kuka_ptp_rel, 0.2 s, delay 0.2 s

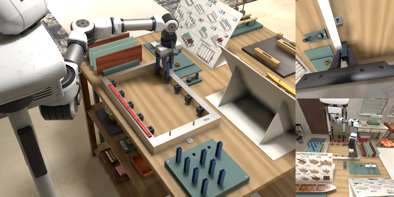R joints -61 98 97 78 81 85 74, 800 228 95, 0 0 -100, -100 1 0, 22. Torso joints 617. Base. Camera 87 -824 992, 38 66 -65, 86 -50 0

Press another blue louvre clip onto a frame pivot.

PTP_REL {A1 -0.07, A2 1.67, A3 -1.30, A4 -0.27, A5 -1.33, A6 1.66, A7 0.23}
GRIP(24.5)
